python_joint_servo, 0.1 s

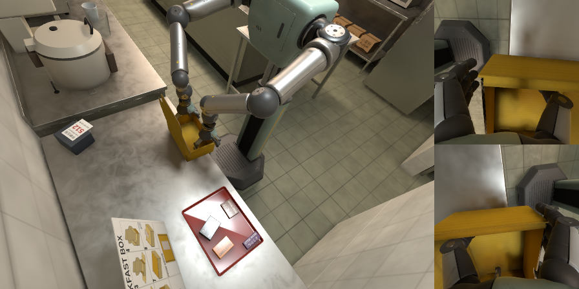R joints 71 16 -110 81 -69 -10 -22, 450 -97 845, -11 -7 -99, -99 4 11, 99, tips 0 -58 144, 23 58 147, 0 59 146, -23 59 147. L joints 76 14 -125 88 -55 -13 -18, 434 94 819, 0 5 -100, 100 -5 0, 105, tips 0 64 145, 23 -59 147, 0 -60 147, -23 -60 147. Torso joints 890. Base. Camera 868 598 1780, -42 -41 -81, -82 55 15
right.servo_j([1.247, 0.286, -1.924, 1.415, -1.197, -0.167, -0.382])
right.gripper.move(0.099)
right.move_thumb(0.000, -0.058, 0.144)
right.move_index(0.023, 0.058, 0.147)
right.move_middle(0.000, 0.059, 0.146)
right.move_ring(-0.023, 0.059, 0.147)
left.servo_j([1.326, 0.241, -2.179, 1.540, -0.952, -0.233, -0.309])
left.gripper.move(0.105)
left.move_thumb(0.000, 0.064, 0.145)
left.move_index(0.023, -0.059, 0.147)
left.move_middle(0.000, -0.060, 0.147)
left.move_ring(-0.023, -0.060, 0.147)
torso.move(0.890)
base.move(0.000, 0.000, 0.000)

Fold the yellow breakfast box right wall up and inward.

right.servo_j([1.229, 0.287, -1.934, 1.371, -1.186, -0.160, -0.393])
right.gripper.move(0.100)
right.move_thumb(0.000, -0.060, 0.145)
right.move_index(0.023, 0.057, 0.147)
right.move_middle(0.000, 0.057, 0.147)
right.move_ring(-0.023, 0.058, 0.146)
left.servo_j([1.303, 0.218, -2.183, 1.456, -0.976, -0.143, -0.338])
left.gripper.move(0.090)
left.move_thumb(0.000, 0.050, 0.147)
left.move_index(0.023, -0.060, 0.147)
left.move_middle(0.000, -0.059, 0.147)
torso.move(0.889)
